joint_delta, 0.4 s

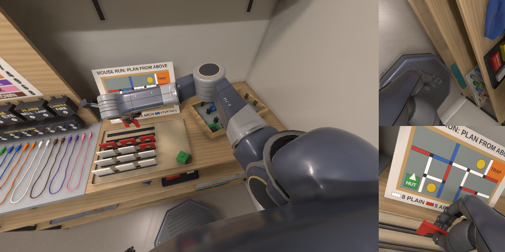R joints 0 92 -99 73 55 -80 111, 577 63 1000, 10 19 -98, 89 -46 0, 4, tips 15 37 124, 24 55 126, 7 56 126, -10 40 64, -22 39 58. L joints 2 -24 61 66 54 -98 -1, 99 251 686, 6 -99 -14, -40 -15 90, 96, tips 15 12 123, 21 -106 124, 4 -106 125, -13 -107 122, -28 -104 102. Torso joints 611. Base. Head -25 52. Camera 101 -31 1465, 55 -26 -79, -42 -91 0

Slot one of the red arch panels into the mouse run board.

R671503499651492430599496t500502499i500499499m500499499r500500500l500500501 L495502504492499504496500 T503 B500500500
